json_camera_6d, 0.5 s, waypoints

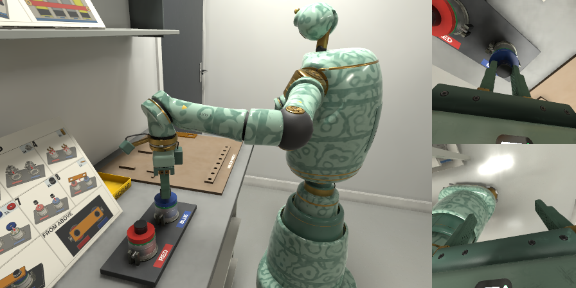R 340 -23 1530, -3 92 39, 22 -38 90, 110. L -129 118 700, -3 92 39, -18 -39 91, 27. Base. Camera 1331, 3 -92 -39
{"right": {"position": [0.340, -0.023, 1.530], "rotation": [-0.975, -0.113, 0.194, 0.222, -0.377, 0.899], "gripper": 0.110}, "left": {"position": [-0.129, 0.118, 0.700], "rotation": [-0.983, 0.045, -0.177, -0.180, -0.385, 0.905], "gripper": 0.027}, "base": [0.000, 0.000, 0.000]}

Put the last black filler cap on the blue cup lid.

{"right": {"position": [0.340, -0.023, 1.530], "rotation": [-0.975, -0.112, 0.194, 0.222, -0.377, 0.899], "gripper": 0.110}, "left": {"position": [-0.129, 0.120, 0.700], "rotation": [-0.983, -0.096, 0.159, 0.184, -0.380, 0.906], "gripper": 0.001}, "base": [0.000, 0.000, 0.000]}
